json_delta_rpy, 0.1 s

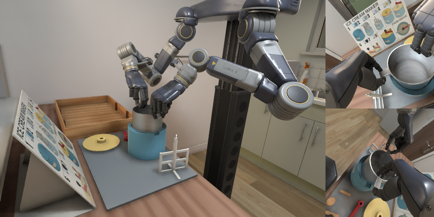R 422 -42 197, 1 -1 -100, 0 100 -1, 29, tips 15 25 124, 23 69 125, 6 69 125, -10 43 56, -22 41 51. L 422 119 200, 1 -18 -98, -100 0 -1, 6, tips 15 -32 124, 16 -60 125, 7 -45 63, -10 -43 56, -22 -42 51. Base. Camera 772 688 445, -51 -80 -31, -85 52 5

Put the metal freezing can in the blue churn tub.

{"right": {"position": {"x": -0.1, "y": 0.3, "z": -14.2}, "grip": 0.15}, "left": {"position": {"x": -0.7, "y": 0.2, "z": -15.6}, "grip": 0.00}}
